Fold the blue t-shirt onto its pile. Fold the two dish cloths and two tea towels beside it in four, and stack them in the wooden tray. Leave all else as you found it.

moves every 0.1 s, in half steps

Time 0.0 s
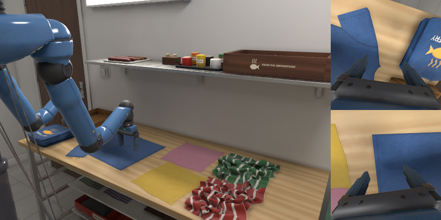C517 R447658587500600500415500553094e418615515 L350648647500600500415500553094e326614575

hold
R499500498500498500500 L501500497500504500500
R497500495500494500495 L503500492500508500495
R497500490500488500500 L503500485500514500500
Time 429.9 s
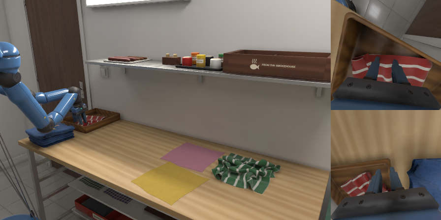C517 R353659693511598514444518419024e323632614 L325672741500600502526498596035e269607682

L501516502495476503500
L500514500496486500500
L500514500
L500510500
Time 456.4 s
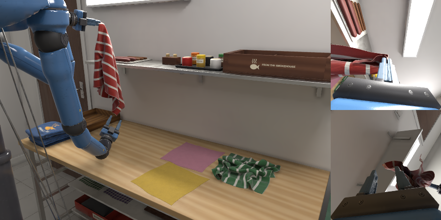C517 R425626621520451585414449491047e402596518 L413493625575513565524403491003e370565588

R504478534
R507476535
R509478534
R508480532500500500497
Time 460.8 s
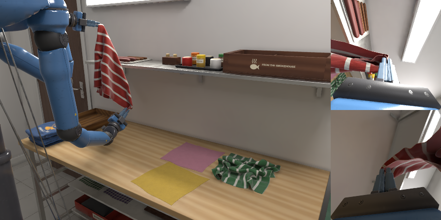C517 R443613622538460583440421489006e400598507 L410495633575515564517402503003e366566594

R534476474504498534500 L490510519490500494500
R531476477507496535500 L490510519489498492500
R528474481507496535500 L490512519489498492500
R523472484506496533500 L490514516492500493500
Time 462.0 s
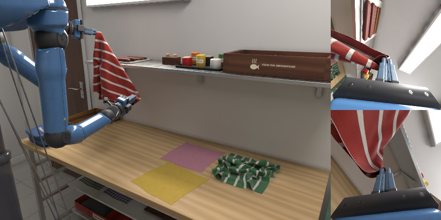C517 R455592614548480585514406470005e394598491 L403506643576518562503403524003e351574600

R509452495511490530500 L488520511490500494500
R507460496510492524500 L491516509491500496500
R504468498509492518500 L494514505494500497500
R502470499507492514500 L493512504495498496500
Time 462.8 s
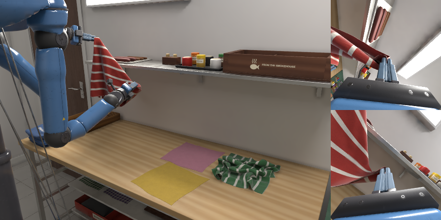C517 R458573613542483589553425461003e394598492 L399515647577521560495408539003e342580599

R504446500511486526500 L485532506480498488500
R502446499511486526500 L485538506480498488500
R504446498510486524500 L487542505480498488500
R504446498509484522500 L487546505480498488500
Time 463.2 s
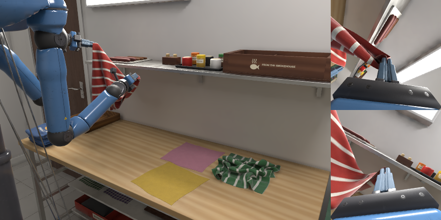C517 R459561613535483592570440462003e395598496 L395524648579522558485416552003e335585595

R502448499508484523500 L487550505480498488500
R502452499508484523500 L487552505480498488500
R500454500507482521500 L487552505480498488500
R500454500507482521500 L487554505480498488500
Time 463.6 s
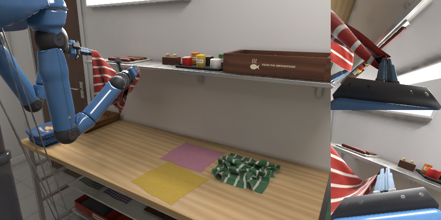C517 R459550613525484595584455470003e399598501 L392535650580524555477427564003e326591586

R498454501504482521500 L488556502480498488500
R494456501503482519500 L488554502480498488500
R491456500502480517500 L488554502480498488500
R488458502502478517500 L488554502480498488500
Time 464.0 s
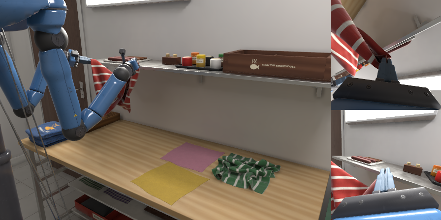C517 R458540613513485598593468482003e405597508 L390548650581525553470440574003e318595577

R484456504499478516500 L488554502480498488500
R482458505498478514500 L487552500480498488500
R479458504498478513500 L487550498481498490500
R478458505495476512500 L489550497481498490500
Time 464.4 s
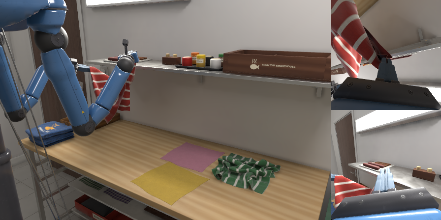C517 R454532614500486599597478497003e413596515 L387558650583525551465453581003e312597568

R476458506495476512500 L487548493483498489500
R474460507494476510500 L485548492483500489500
R471460506491474509500 L484548490483500489500
R470460507488474508500 L482548487483498489500
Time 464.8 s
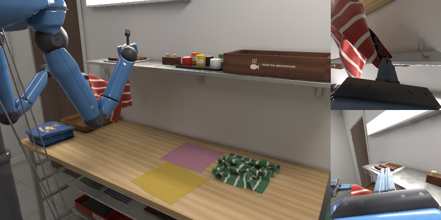C517 R448522615480492598597487519003e423591523 L384571648585524548460470586003e308598559

R471466506491478505500 L485542488484498490500
R483482502496488500500 L492520493
R496494500
hold
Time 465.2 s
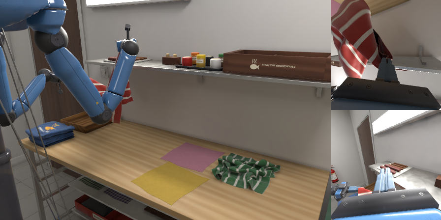C517 R445519616472495596596488527003e429588529 L382575647585524547459476588003e306598554

hold
L500500500
R494494501496496502500 L498508496496500497500
R479478504491486505500 L490528489490498494500
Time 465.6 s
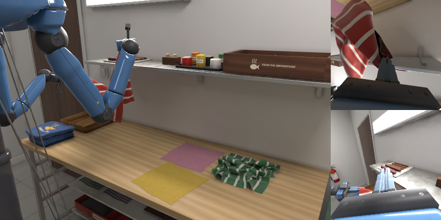C517 R444518616470497595595490530003e429587529 L382576646585524547458478588003e305598553

R468464508488476504500 L482544482484498490513
R464460509485474501500 L479550482483498489500
R464462509482476500500 L481548481484498490532
R468468508483478502500 L484540481485500492500
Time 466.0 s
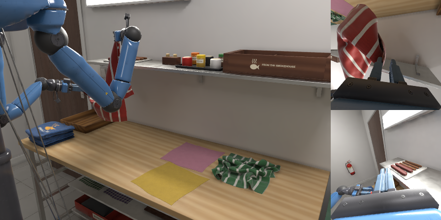C517 R436509618453507588588496547003e438578540 L378587642586523545456493589031e302597544

R473474505487482500500 L488532486487500493526
R481482503490488498500 L491522491492500493500
R488488502494492501500 L494514492494500497500
L497508495
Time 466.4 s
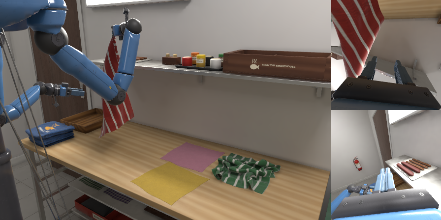C517 R432506619446513583584500555003e442572547 L376592640587523543455500590050e302596540

R497498499500498500500
hold
hold
hold
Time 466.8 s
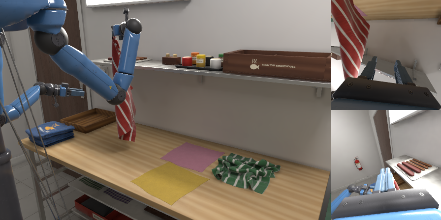C517 R432506619445513583583500555003e442571547 L376592640587523543456500590050e302596540

R500498500
hold
hold
hold
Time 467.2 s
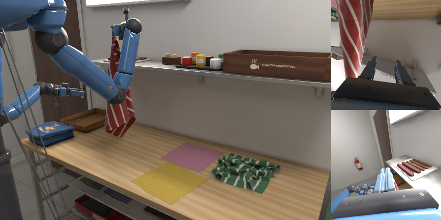C517 R432506619445513583583500555003e442571547 L376592640587523543456500590050e302596540

hold
hold
hold
hold
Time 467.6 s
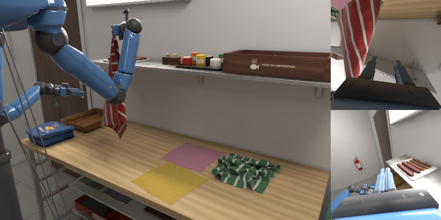C517 R432506619445513583583500555003e442571547 L376592640587523543456500590050e302596540

hold
hold
hold
hold
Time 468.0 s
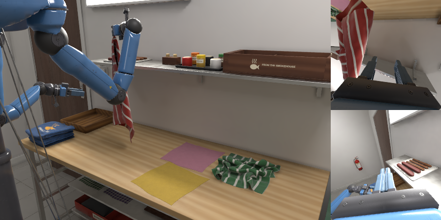C517 R432506619445513583583500555003e442571547 L376592640587523543456500590050e302596540

hold
hold
hold
hold
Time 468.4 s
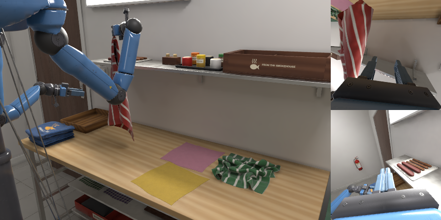C517 R432506619445513583583500555003e442571547 L376592640587523543456500590050e302596540

hold
hold
hold
hold
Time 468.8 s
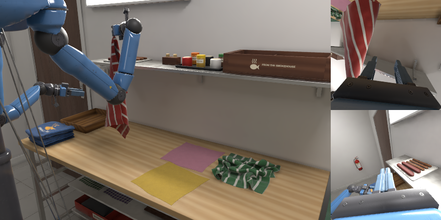C517 R432506619445513583583500555003e442571547 L376592640587523543456500590050e302596540

hold
hold
hold
hold
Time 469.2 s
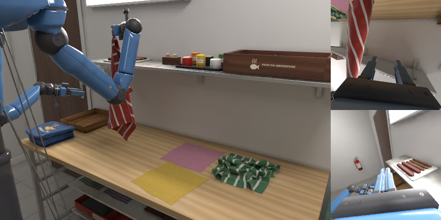C517 R432506619445513583583500555003e442571547 L376592640587523543456500590050e302596540

hold
hold
hold
hold
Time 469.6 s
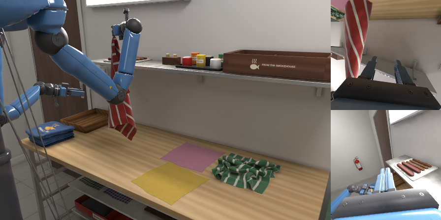C517 R432506619445513583583500555003e442571547 L376592640587523543456500590050e302596540

hold
hold
hold
hold
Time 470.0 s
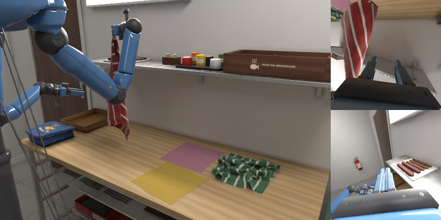C517 R432506619445513583583500555003e442571547 L376592640587523543456500590050e302596540

hold
hold
hold
hold
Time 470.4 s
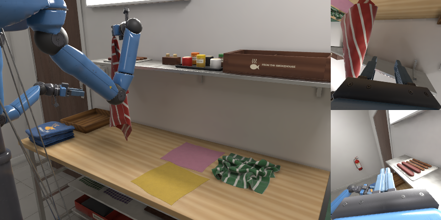C517 R432506619445513583583500555003e442571547 L376592640587523543456500590050e302596540

hold
hold
hold
hold
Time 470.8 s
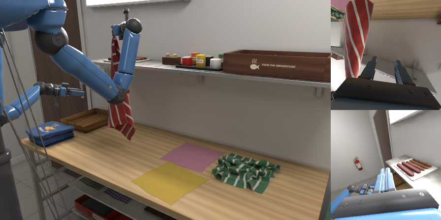C517 R432506619445513583583500555003e442571547 L376592640587523543456500590050e302596540

hold
hold
hold
hold
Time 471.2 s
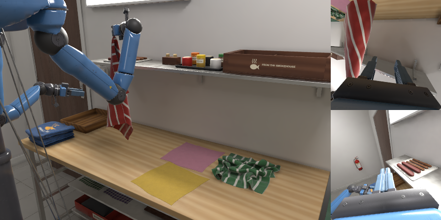C517 R432506619445513583583500555003e442571547 L376592640587523543456500590050e302596540

hold
hold
hold
hold
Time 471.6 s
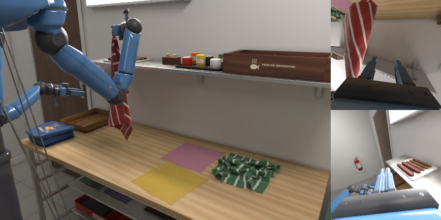C517 R432506619445513583583500555003e442571547 L376592640587523543456500590050e302596540

hold
hold
hold
hold
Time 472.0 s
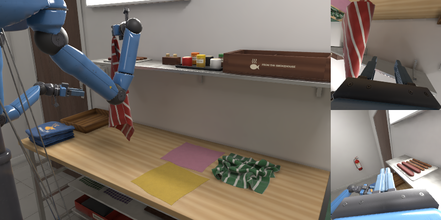C517 R432506619445513583583500555003e442571547 L376592640587523543456500590050e302596540

hold
hold
hold
hold
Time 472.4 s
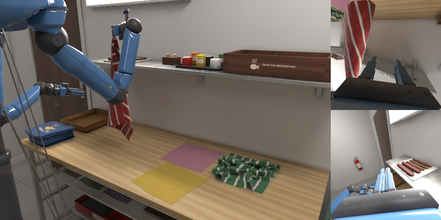C517 R432506619445513583583500555003e442571547 L376592640587523543456500590050e302596540

hold
hold
hold
hold
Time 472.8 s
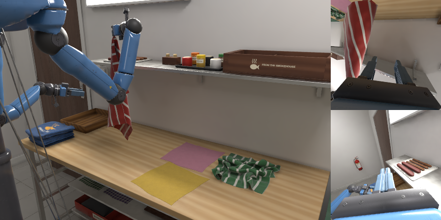C517 R432506619445513583583500555003e442571547 L376592640587523543456500590050e302596540

hold
hold
hold
hold
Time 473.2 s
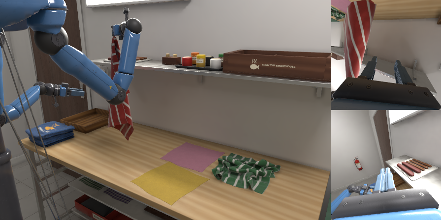C517 R432506619445513583583500555003e442571547 L376592640587523543456500590050e302596540

hold
hold
hold
hold
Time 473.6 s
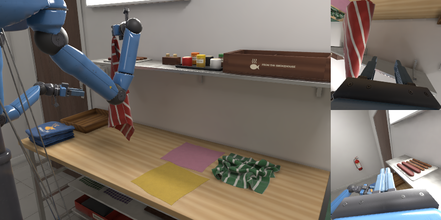C517 R432506619445513583583500555003e442571547 L376592640587523543456500590050e302596540

hold
hold
hold
hold
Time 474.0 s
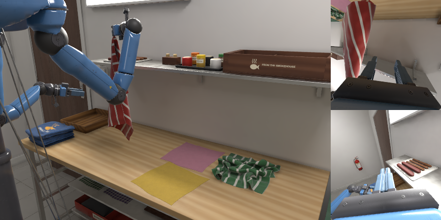C517 R432506619445513583583500555003e442571547 L376592640587523543456500590050e302596540

hold
hold
hold
hold
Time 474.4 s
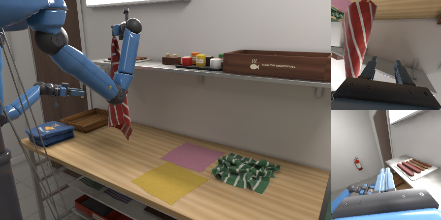C517 R432506619445513583583500555003e442571547 L376592640587523543456500590050e302596540

hold
hold
hold
hold
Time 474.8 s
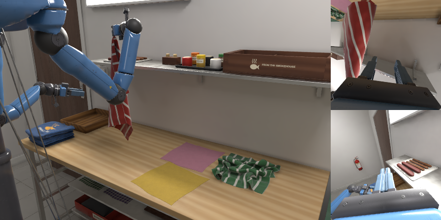C517 R432506619445513583583500555003e442571547 L376592640587523543456500590050e302596540

hold
hold
hold
hold
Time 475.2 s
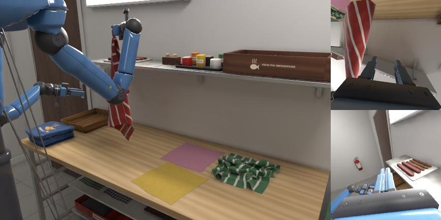C517 R432506619445513583583500555003e442571547 L376592640587523543456500590050e302596540

hold
hold
R500500500502502495500
R501500502503506489500
R501500502506508486500
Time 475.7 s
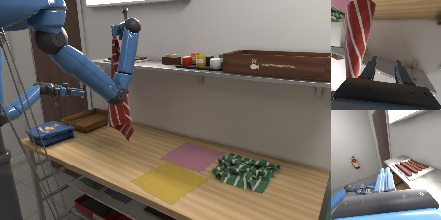C517 R432506619448514585585494553003e442571547 L376592640587523543456500590050e302596540

R501500502508510480500
R502502504509514475500
R502500504509516470500
R505500504508516469500
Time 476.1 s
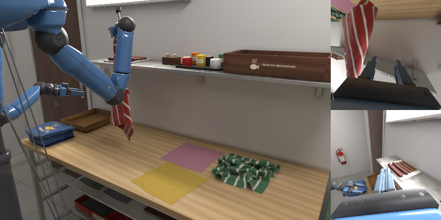C517 R433506620461518590587473542003e440572548 L376592640587523543456500590050e302596540

R505500504508516471500
R505502504508516471500
R503502505508516471500
R503502505506516472500
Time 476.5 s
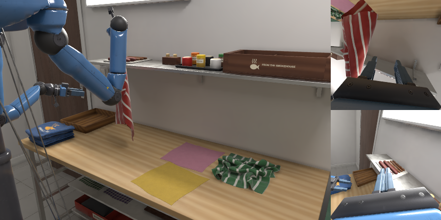C517 R434507622477519595583453530003e436573550 L376592640587523543456500590050e302596540

R502502504505514475500
R504502503503514476500
R505502504503514476500
R503500505501514477500
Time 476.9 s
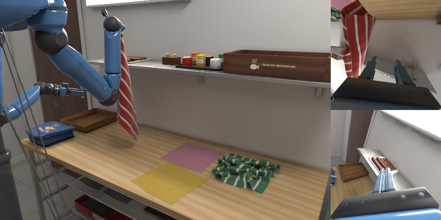C517 R435508623491520598575437520003e432574551 L376592640587523543456500590050e302596540

R503500505501514477500
R503500505500512478500
R504502503498512479500
R504502503498512479500
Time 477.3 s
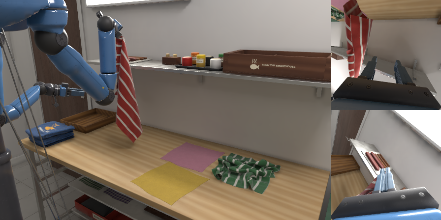C517 R435508623502521598566426515003e428574554 L376592640587523543456500590050e302596540

R503502505498512479500
R503500505498512479500
R505500504496512479500
R505502504494512480500
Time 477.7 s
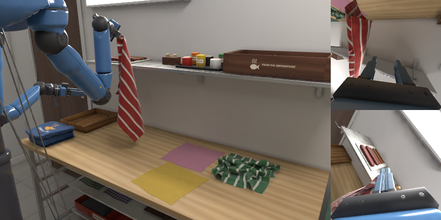C517 R437508625516522596553416511003e423574556 L376592640587523543456500590050e302596540

R503502505494512480500
R502502504493512481500
R504500503493512481500
R505500504493512481500
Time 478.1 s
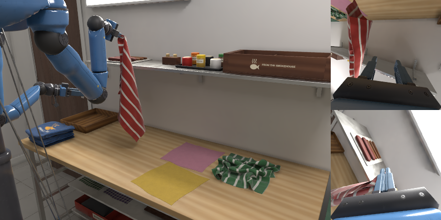C517 R437509626528525593541410511003e418573559 L376592640587523543456500590050e302596540

R503502505490512480500
R503502505488510481500
R503502505487510484500
R505502504487512484500
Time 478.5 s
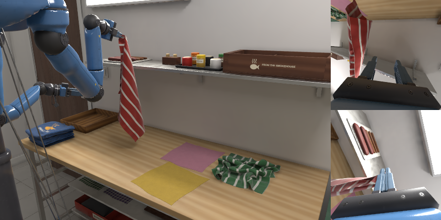C517 R438509627538528588531406516003e413572562 L376592640587523543456500590050e302596540

R505500504487512484500
R502500504488510486500
R501500502490508489500
R501500502494506492500
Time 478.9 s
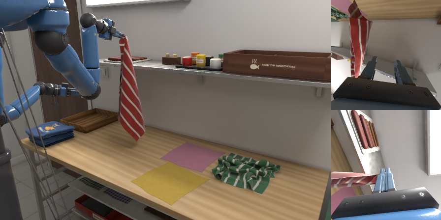C517 R439510628548532582523405523003e409570565 L376592640587523543456500590050e302596540

R503500501493502490500
R502500499487496480500
R500500500480488465500
R500500500471480452500
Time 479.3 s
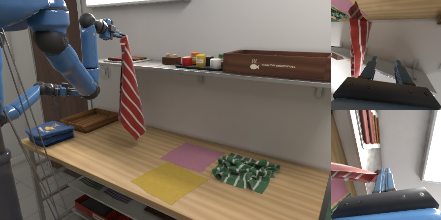C517 R439510628550532581501407536003e407570565 L376592640587523543456500590050e302596540

R500498500462476441500
R500498500458474432500
R500500500454472425500
R499500498453470423500
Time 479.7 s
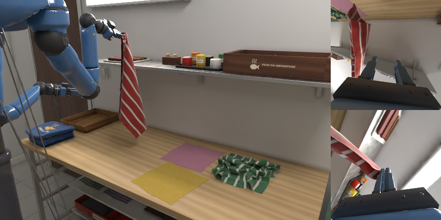C517 R439510628550532580455430556003e408570565 L376592640587523543456500590050e302596540

R499498498452468421500
R500498500451468422500
R500500500451470422500
R500500500452470421500
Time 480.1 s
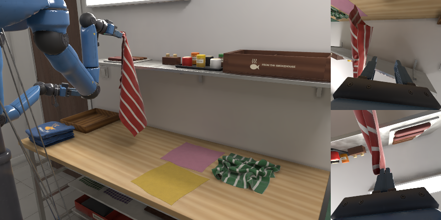C517 R439510628550532581417493555003e408569566 L376592640587523543456500590050e302596540

R499500498456472428500
R499498498473482456500
R500498500492494484500
hold
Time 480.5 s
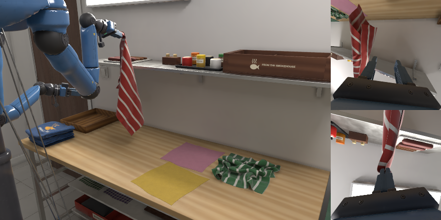C517 R439510628550532581414533540003e408569565 L376592640587523543456500590050e302596540

hold
hold
R499500498478486466500
R499500498459474434500
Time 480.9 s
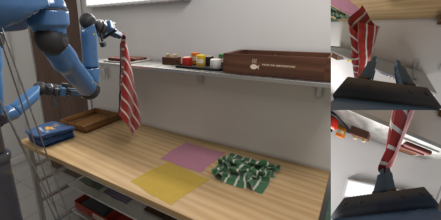C517 R439510628550532581419552529003e408569565 L376592640587523543456500590050e302596540

R500498500453470423500
R500498500453470423500
R500498500456472428500
R499500498461474434500
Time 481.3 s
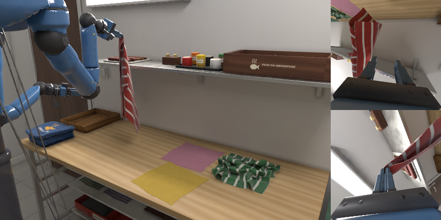C517 R439510628550532581459591490003e408569565 L376592640587523543456500590050e302596540

R499500498468478447500
R500498500475484461500
R500498500486492478500
hold
